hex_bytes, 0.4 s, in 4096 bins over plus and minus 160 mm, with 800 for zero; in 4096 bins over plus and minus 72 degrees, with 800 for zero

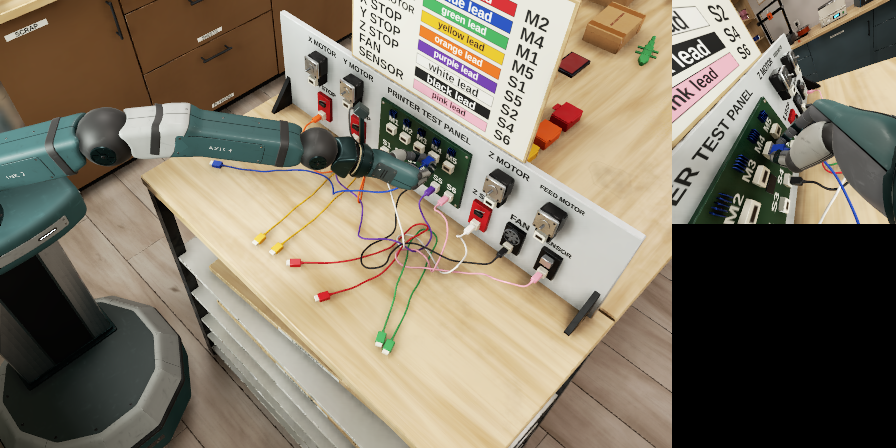R 171 854 829, 64 40 66, 64 19 -74, 2, tips 14 34 124, 16 58 126, 6 45 63. Base. Camera 1009, -1 78 62, 100 1 0

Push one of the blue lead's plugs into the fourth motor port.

7E782C7B07E97F2786F6C7926618AB7AF9B48D5800800800800800802
